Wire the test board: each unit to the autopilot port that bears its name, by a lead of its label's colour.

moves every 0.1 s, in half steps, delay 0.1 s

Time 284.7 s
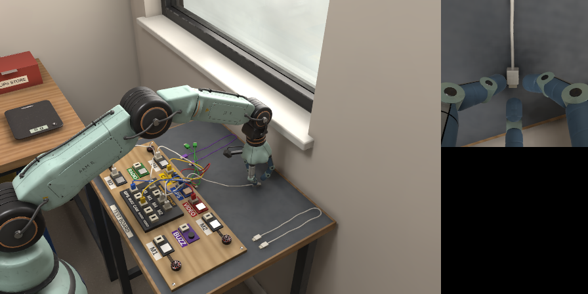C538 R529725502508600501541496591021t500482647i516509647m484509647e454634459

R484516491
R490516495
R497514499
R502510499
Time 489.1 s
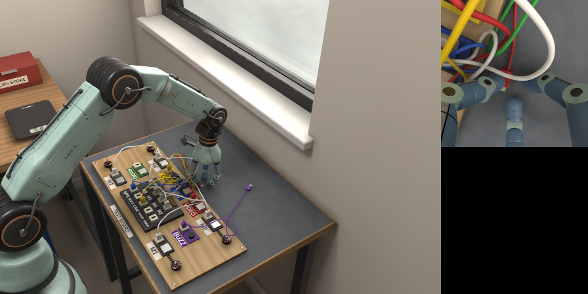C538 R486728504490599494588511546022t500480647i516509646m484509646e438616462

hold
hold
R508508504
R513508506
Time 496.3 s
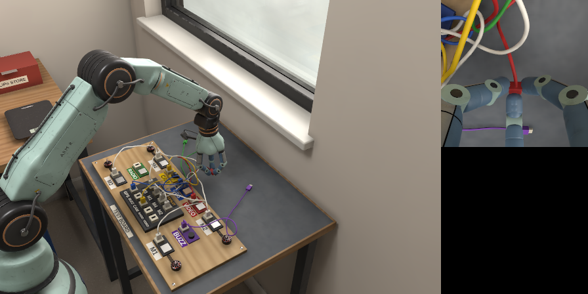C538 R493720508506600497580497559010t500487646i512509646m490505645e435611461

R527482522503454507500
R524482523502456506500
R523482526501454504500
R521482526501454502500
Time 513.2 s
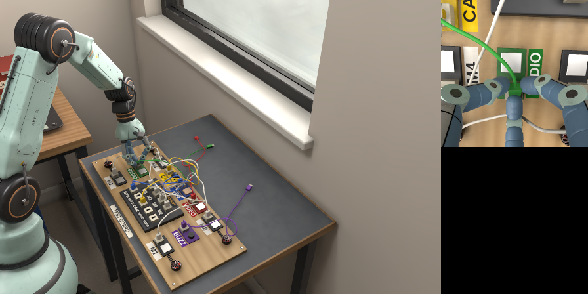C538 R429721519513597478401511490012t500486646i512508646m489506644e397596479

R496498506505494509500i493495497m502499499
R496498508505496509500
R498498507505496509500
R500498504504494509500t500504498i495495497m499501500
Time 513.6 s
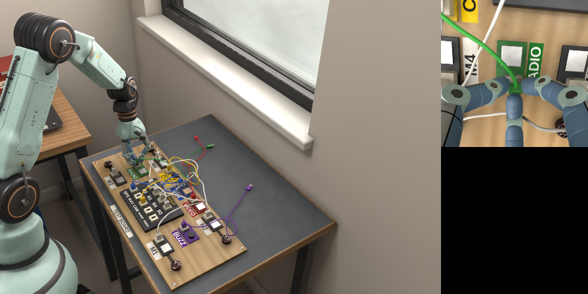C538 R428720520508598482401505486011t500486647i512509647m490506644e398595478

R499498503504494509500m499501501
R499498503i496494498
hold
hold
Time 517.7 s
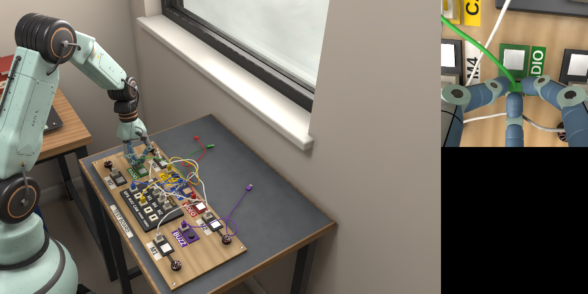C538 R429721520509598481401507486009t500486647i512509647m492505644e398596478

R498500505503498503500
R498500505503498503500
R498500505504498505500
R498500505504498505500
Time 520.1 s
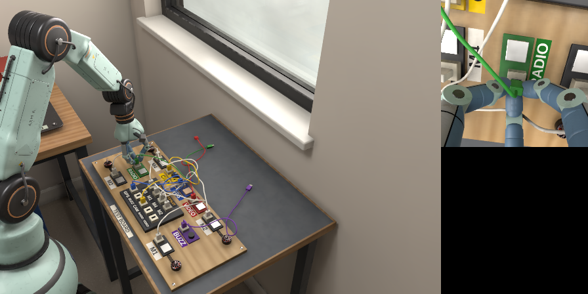C538 R427721521511599490403509479005t500488646i508511646m495502642e397593475

R505510502489494517500
R500510500498496505500
R497510497507496489500
R496510495515496477500
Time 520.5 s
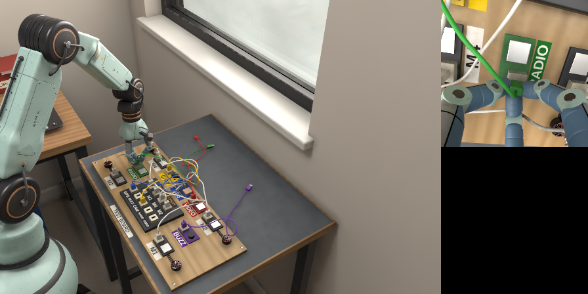C538 R428721521502599485403498475005t500488646i508511646m495502641e400596478

R493510494518496474500
R494510496516496475500
R497508497511498483500
R500508500503500497500
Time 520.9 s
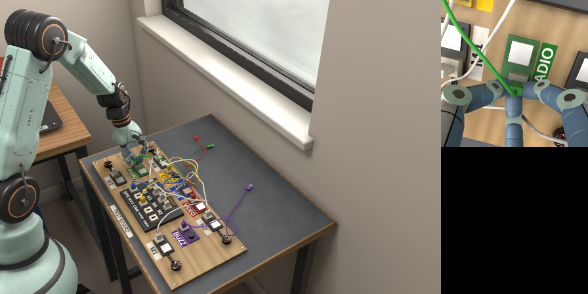C538 R427722521520598496406518473005t500488646i507511646m495502642e395592474

R504508500492500512500
R507510502486500520500
R505510502488500519500
R503510501492500514500
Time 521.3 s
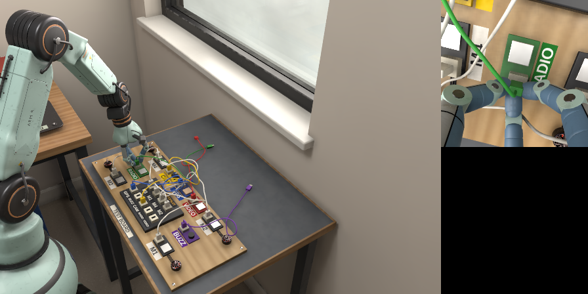C538 R428722521515599493405512472005t500488646i507511646m495502641e396593475

R501510497503500497500
R499510496511500483500
R499510498507500489500
R502510499499500503500
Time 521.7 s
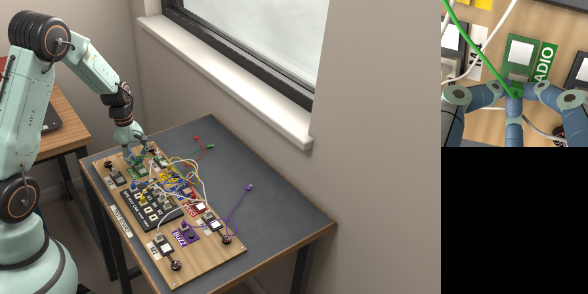C538 R428722521516599494405514472005t500488646i507512646m495502641e396593475

R502510499
hold
hold
R502508499t500512494i487488491m506497497
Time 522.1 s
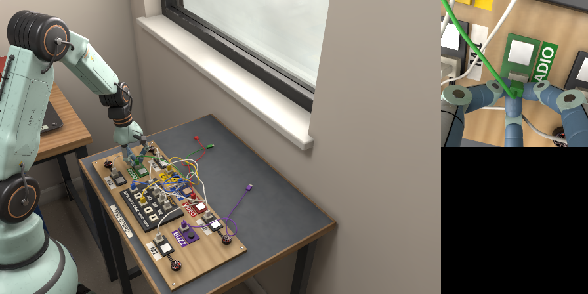C538 R428722521515599494405513472005t500488646i506512646m495502641e396593475

R502504499t500505497i495493496m500501501
R501502497t500496500i504498500m492506505
R500502500t500493500i508500501m490507505
R501498502i509500501m490507504
R499492503i508499501m495503501
R498482505i507497501
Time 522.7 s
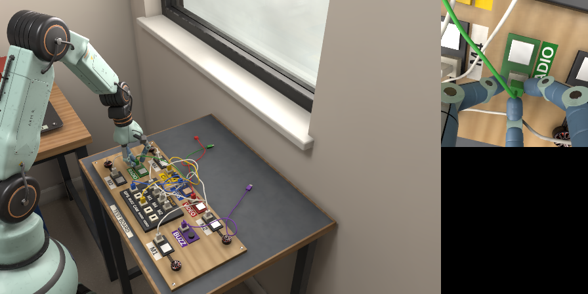C538 R428722521515599493405512472020t500482646i514512646m485509646e396593475

R495472508i502497500
R495462508
R496454508i498499499
R508444510i498500500
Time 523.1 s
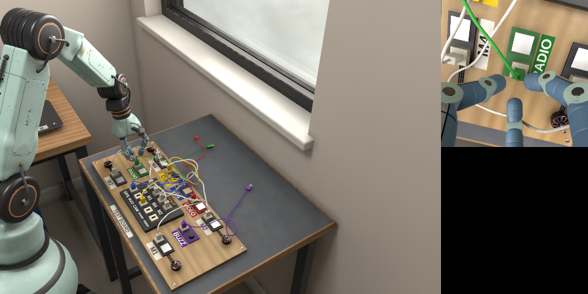C538 R427715523515599494405513472022t500481646i517509647m484509646e394591472

R523438515501506502500
R539448519503526507500
R550466524507546512500
R557480526509554514500
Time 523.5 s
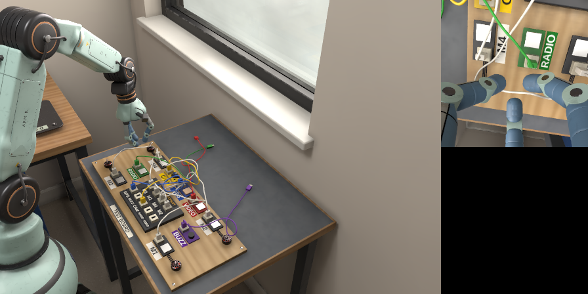C538 R432703526510599494401509486021t500481646i516510647m484509646e393589468

R559488527511554513500
R559494527510554509500
R559500527506554504500
R559504527503556501500
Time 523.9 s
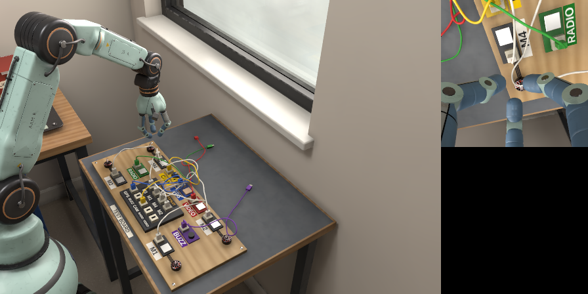C538 R445700533500600499404500528021t500481646i516510647m484509646e401593472

R559504527502556499500
R559506525502554499500
R559510525499554498500
R557512526499554498500
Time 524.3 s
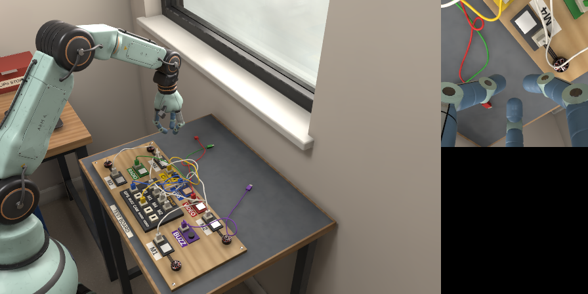C538 R458702539499600500424500565021t500481646i516510647m484509646e409600477

R559514525502556499500
R558516523502556499500
R558520523499554498500
R558524523503556497500
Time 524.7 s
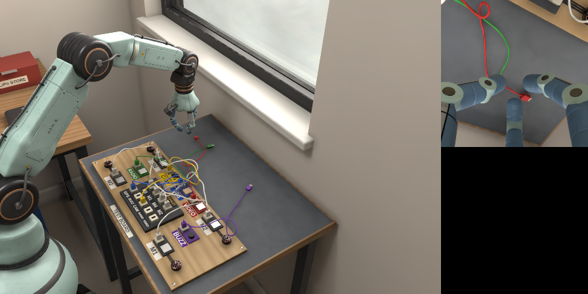C538 R473706545500600499463500593021t500481646i516510647m484509646e419613485

R553526521506554493500
R550532520505554492500
R548538518505552492500
R541548517504540494500
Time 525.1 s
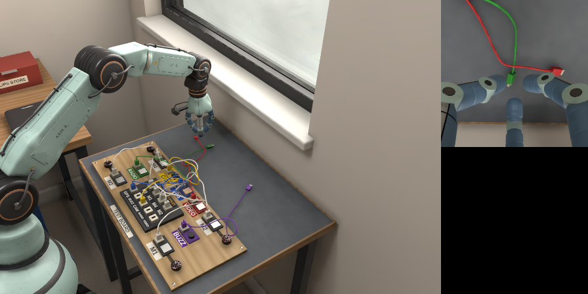C538 R483711549504600502499498600021t500481646i516510647m484509646e423620487

R533552513502526495500
R520546507
R508532504
R503516501
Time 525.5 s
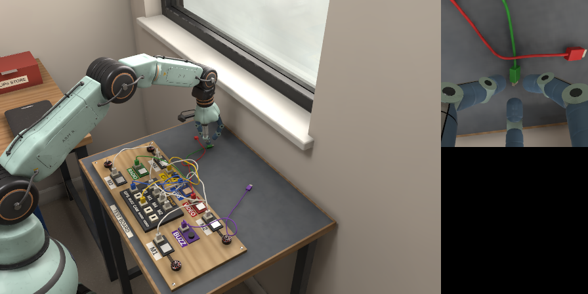C538 R489722551507600502515497599021t500481646i516510647m484509646e428630491

hold
hold
hold
R491510504
R483520506500502500500
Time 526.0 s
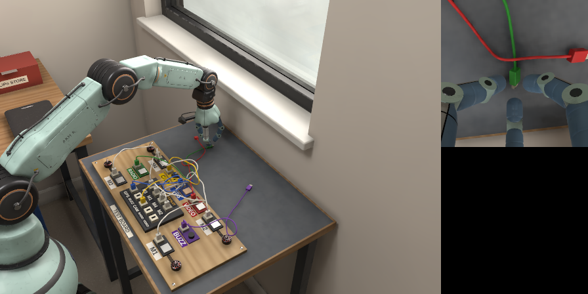C538 R489723552508600503515496599021t500481646i516510647m484509646e428631491

R485522506
R492518501
R499512496
R503506490
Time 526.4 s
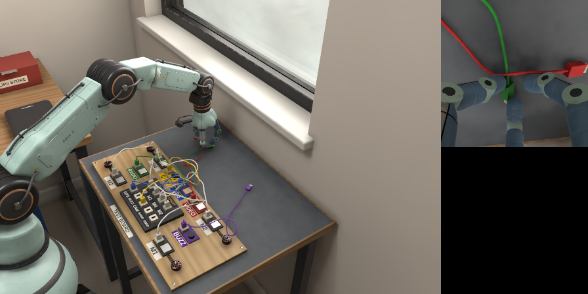C538 R486727552508600502516496599021t500481646i516510647m484509646e427631492

R504502488
R504502488
R504502488m500500501
R505504490m499500501
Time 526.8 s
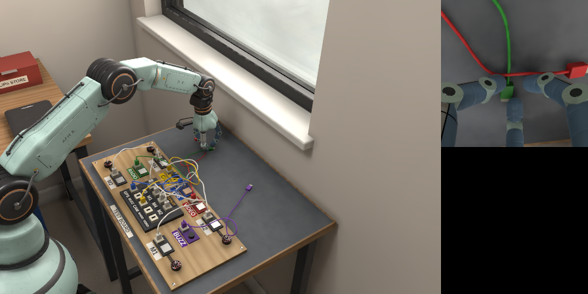C538 R487728550508600503515496599021t500481646i516510647m485509646e428630491

R506506493
R507506497
R509508501m497500502
R507508502
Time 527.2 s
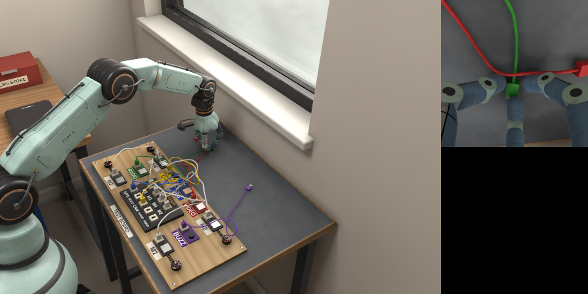C538 R489728549508600503516496599020t500481646i516510647m486509645e428630490

R505508502m496501503
R503506503m498501501
R500506500
R496504500
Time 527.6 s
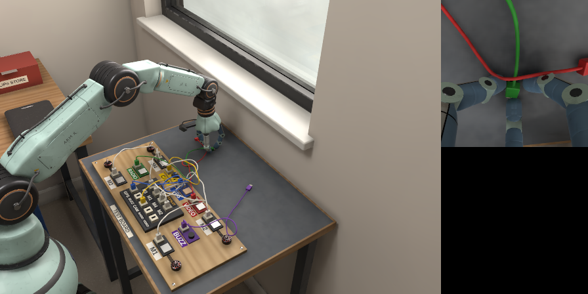C538 R490729549508600502516496599022t500481646i516510647m483509647e429632491

R496504500
Ri501499500
hold
Rt500500501m501500500
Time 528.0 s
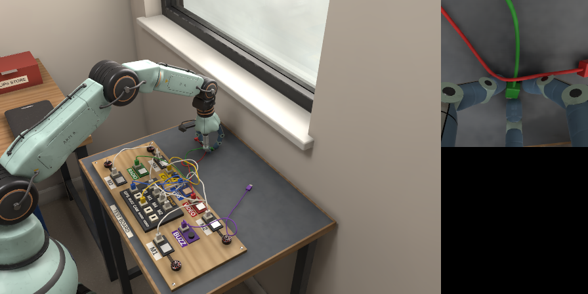C538 R489729549508600503516496599022t500481646i515510646m482510647e429632491

Ri502499501
Ri502500501m502500499
hold
Ri502500500
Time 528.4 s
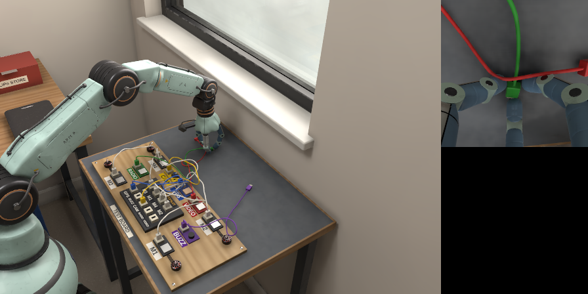C538 R489729549508600502516496599021t500482647i515509646m483510647e429632491

hold
hold
hold
Ri501501501m500499500
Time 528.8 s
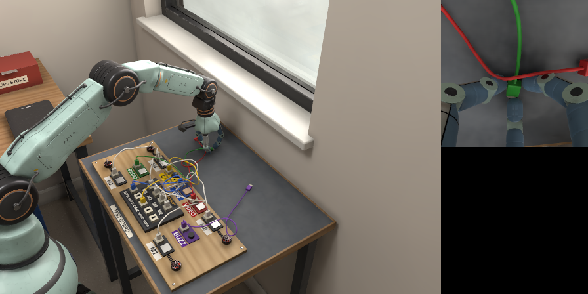C538 R489729549508600502516497599021t500482647i517509646m484510646e429632491

hold
Rt500499500
hold
Rt500498501
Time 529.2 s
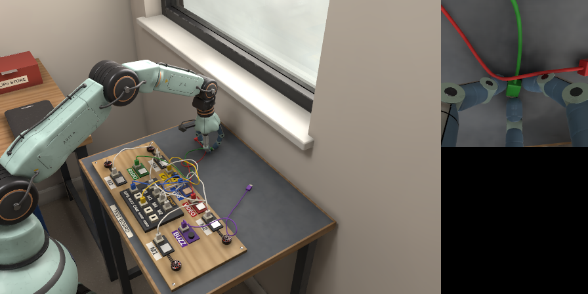C538 R489729549507600502516496599021t500482646i517508646m484509646e429632491

R500500500i501502501
R500494500
R497492499500506500500
R495492498500514500500t500500499i499500499
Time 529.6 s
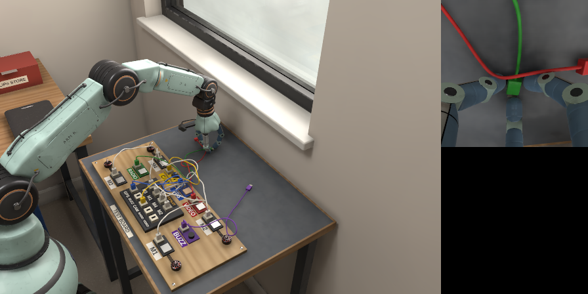C538 R489728549507600502517496598023t500480647i517510647m484509646e429631491

R494496496500520500500t500501499
R493498494500522500500
R494500496500516500500
R497504497500508500500
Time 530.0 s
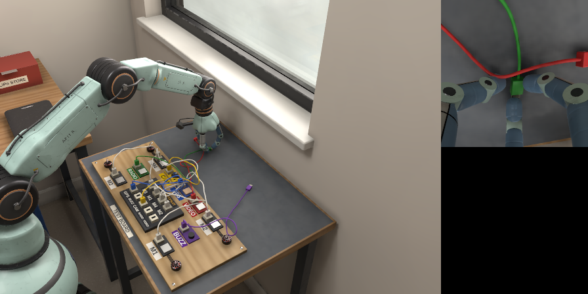C538 R488728548508600501530496595021t500481647i516510646m484509646e428630490

R500506500
R504504500
R507504502m500501500
hold
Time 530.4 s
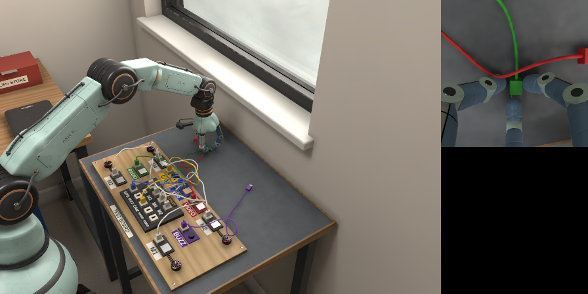C538 R488729548508600501532496595021t500481647i516510646m484509646e428630490

R502504499
R497504499
R496504500
hold
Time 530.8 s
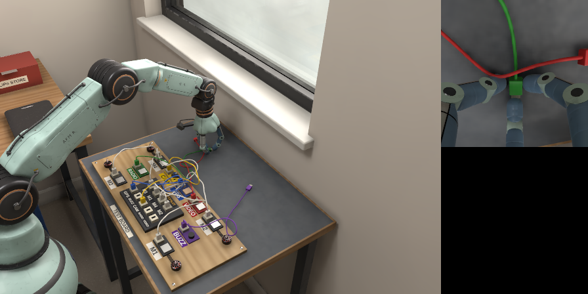C538 R488729548508600501532496595021t500482646i516510646m484510646e428631491

Rm500499500
hold
hold
R500498500
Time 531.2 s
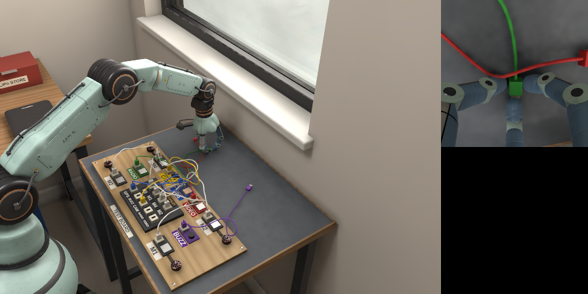C538 R488729548508600501532497595021t500482646i516510646m484509646e428630491

R498490501t500499501
R493486498
R485490495
R485498495
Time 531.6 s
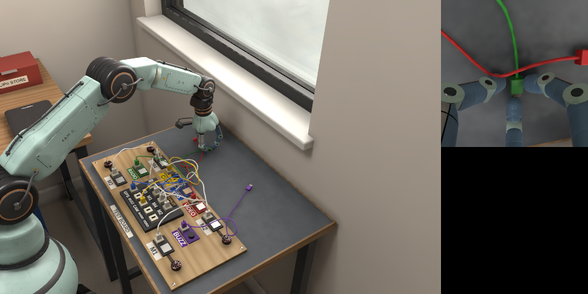C538 R487727548508600501532496595021t500481647i516510646m484509646e428629490

R493508498
R500508500
R502504499
Rm500501500
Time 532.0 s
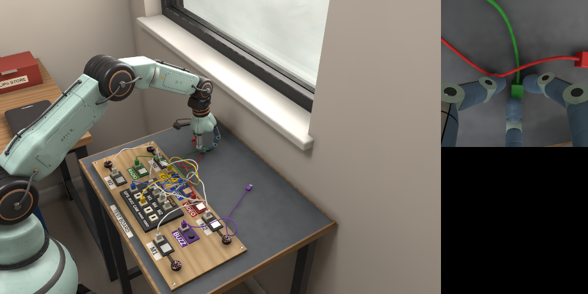C538 R486728547508600501532496595021t500481647i516510646m484509646e427627490

hold
hold
Rm500501501
R498502501
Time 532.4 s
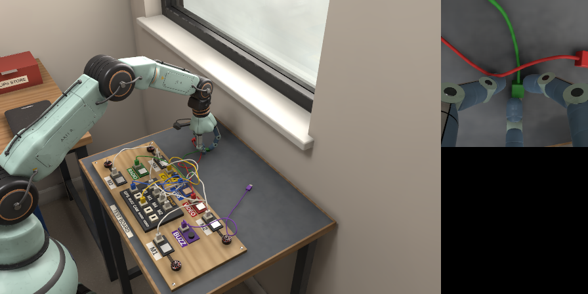C538 R486728547508600501532496595021t500481647i516510646m484509646e427627490

R499504503
R501504504
R503506503m500501501
R503506501
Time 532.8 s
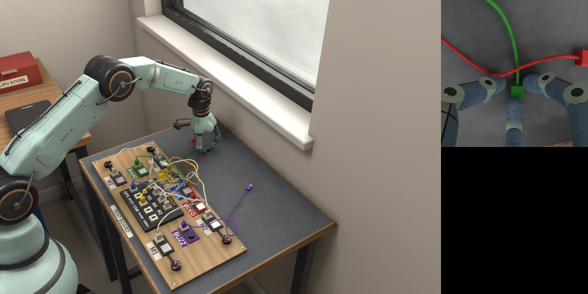C538 R486728547508600501532496595022t500481647i516510646m484509647e427628490

R503506501
R500508500
R497508499
R496508500m500502501
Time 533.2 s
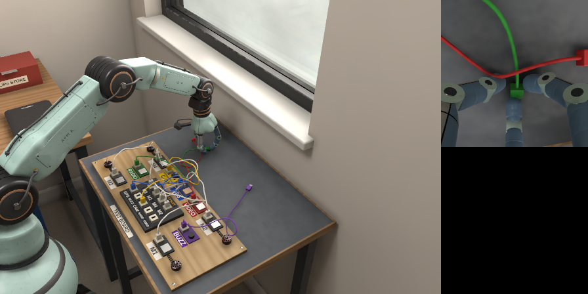C538 R486729547508600501532496595021t500481647i516510646m484509647e427628490

hold
hold
hold
hold
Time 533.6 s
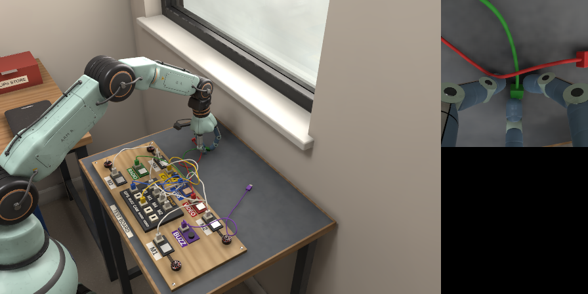C538 R486729547508600501532496595022t500481647i516510646m483509647e427628490

R500508500t500506499i497498500m501501500
R503508501m501500500
R503508501501500502500t500506500i499499501
R500506500t500504500i501501500
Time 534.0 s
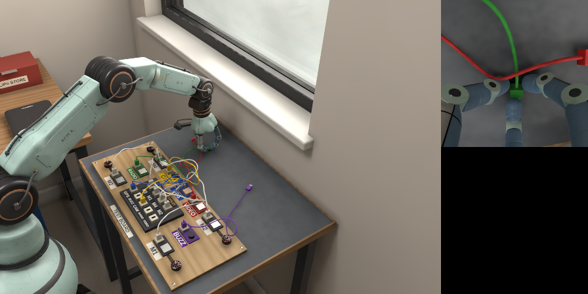C538 R486729548508600501532496595017t500486646i515509647m484508646e427629490

R500498500t500502499i496497498m503499499
R500488500t500506497i491494496m508496497
R500476500
R500470500t500506497i491494496m507496497
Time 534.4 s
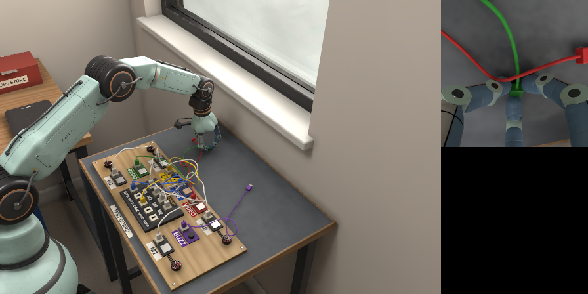C538 R486727548508600502532496595014t500487646i514509647m487507645e427628490

R500474500t500507497i490494495m508496496
R501482502i489493495
hold
R500498500
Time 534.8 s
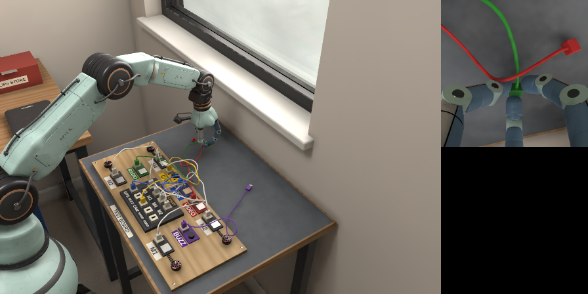C538 R487722548508600502532496595013t500488646i514509647m487507646e426626489

hold
hold
hold
R509504501500502500500
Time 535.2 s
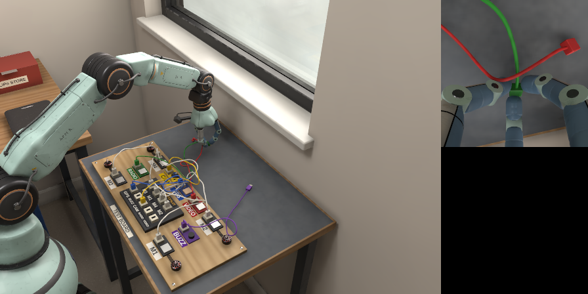C538 R487722548508600502532496595013t500488646i514509647m487507646e426625489

R520510501500506500500
R533516496500510500500
R546518491500512500500
R554516478500516500500
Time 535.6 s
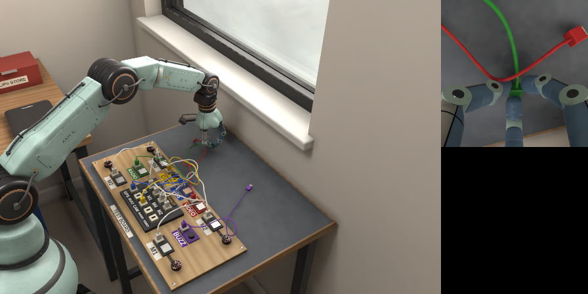C538 R494725547508600501538496592013t500488646i514509647m487507646e430632490

R551512466500516500500
R546506457500516500500
R537502452500516500500
R530498444500516500500
